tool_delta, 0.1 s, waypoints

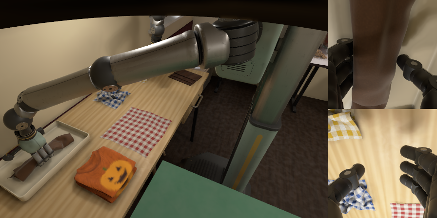R -62 524 1036, -13 99 7, 88 15 -45, 48, tips 0 -34 145, 23 32 146, 0 32 147, -23 32 146. L -515 634 457, -19 98 10, -88 -22 42, 40, tips 0 29 145, 23 -28 147, 0 -28 147, -23 -28 147. Base. Camera 1446, 0 64 77, 100 -1 0

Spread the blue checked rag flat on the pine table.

R501500500500500500501t500501500i500500500m500500500r500500500 L499499499501500500503t500502500i500497500m500498500r500498500 B500500500
